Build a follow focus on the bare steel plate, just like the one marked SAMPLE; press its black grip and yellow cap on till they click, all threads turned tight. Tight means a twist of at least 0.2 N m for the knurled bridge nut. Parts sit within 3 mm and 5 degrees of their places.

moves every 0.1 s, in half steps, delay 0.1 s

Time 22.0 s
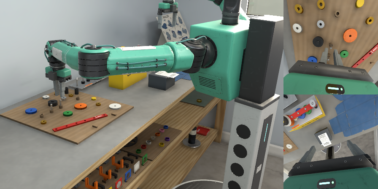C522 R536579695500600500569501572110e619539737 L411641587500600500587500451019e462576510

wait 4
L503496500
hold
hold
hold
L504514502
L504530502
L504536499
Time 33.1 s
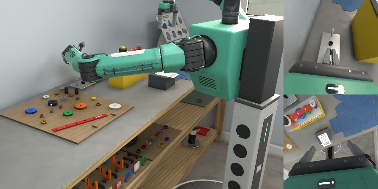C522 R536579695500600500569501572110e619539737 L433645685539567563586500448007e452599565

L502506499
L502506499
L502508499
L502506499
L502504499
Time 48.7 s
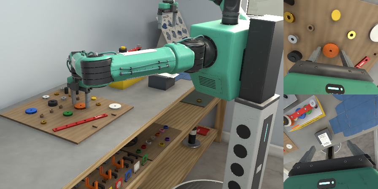C522 R536579695500600500569501572110e619539737 L433654591500600500587500451068e465582504

L503504500500500500460
L503498500500500500460
L503498500500500500460
hold
hold
hold
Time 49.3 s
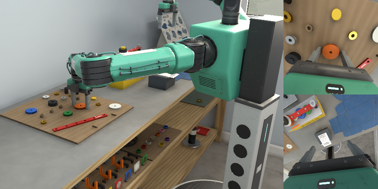C522 R536579695500600500569501572110e619539737 L433656591500600500587500451065e465582505

L502496499500500500460
L502496499500500500490
L503492500500500500490
L503474508500500500490
L502454519
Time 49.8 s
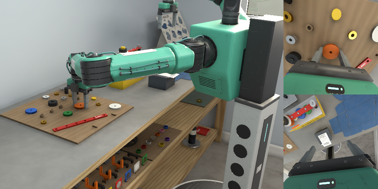C522 R536579695500600500569501572110e619539737 L433654591500600500587500451054e465582505

L497446552
L492448586e460482577
L489460606
L487468612
L489474616
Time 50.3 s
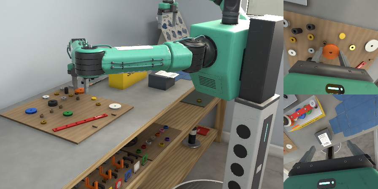C522 R536579695500600500570501572110e619539737 L430642611501600500587499451054e458578519

L489474616
L488474614e477484617
L488474614
L489474616
L489476613
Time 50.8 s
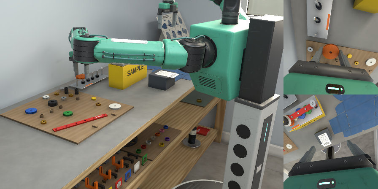C522 R536579695500600500569500572110e619538737 L426636643501600500587499451054e450575550

L489484603
L490494587
L493510558
L497520530e507508540
L500516510
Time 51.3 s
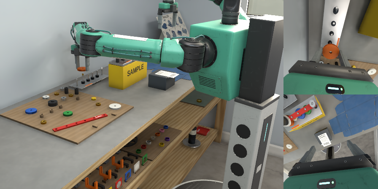C522 R536579695500600499569501572110e619538737 L423635667500600500587500451054e452576576

L500506500
hold
L502498499
hold
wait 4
L502498496
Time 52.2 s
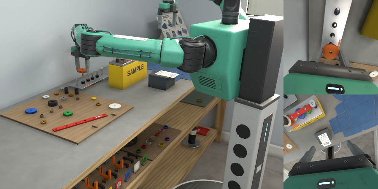C522 R536579695500600499570501572110e619538737 L423637667500600500587500451054e452576578

hold
hold
hold
L502500499
L502504499
L503508500
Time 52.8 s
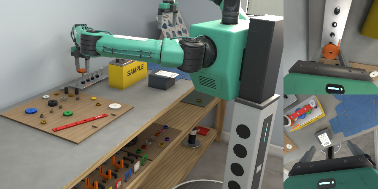C522 R536579695500600499569501572110e619538737 L423637667500600500587500451054e452576578

L503508500
L502508499
L502508499
L503508498
L503508498
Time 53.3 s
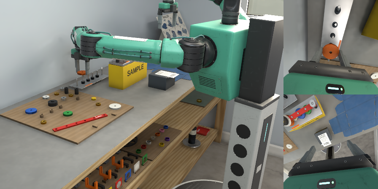C522 R536579695500600499569501572110e619538737 L423640667500600500587500451054e452578578

L502508499
L502508499
L503508500
L502508499
L502508499
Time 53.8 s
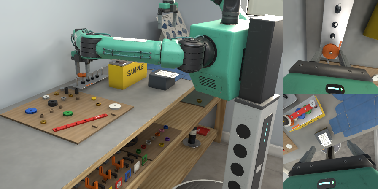C522 R536579695500600499569501572110e619538737 L423643667500600500587500451054e452579578

L502508499
L502508499
L502508499
L503508498
L503508498
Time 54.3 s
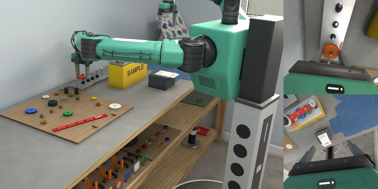C522 R536579695500600499569501572110e619538737 L423646667500600500587500451054e452581578

L502508499
L502508499
L502508499
L502508499
L502508499
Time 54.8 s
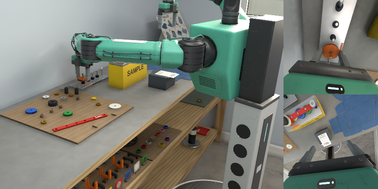C522 R536579695500600499569501572110e619538737 L423649667500600500587500450054e452582578

L502508499
L502508499
Le501498512
L503500498
hold
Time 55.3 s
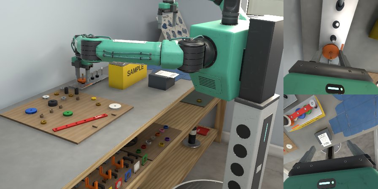C522 R536579695500600500570501572110e619539737 L423651667500600500587500451054e452583579

hold
L502500499500500500511
hold
hold
hold
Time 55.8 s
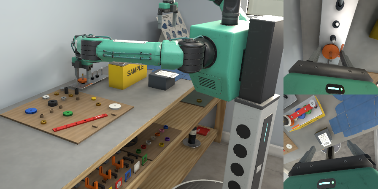C522 R536579695500600500569501572110e619539737 L423652667500600500587500451065e452583579

L502496499
L502488499
L500478497
L496464488
L488456477
L467462450
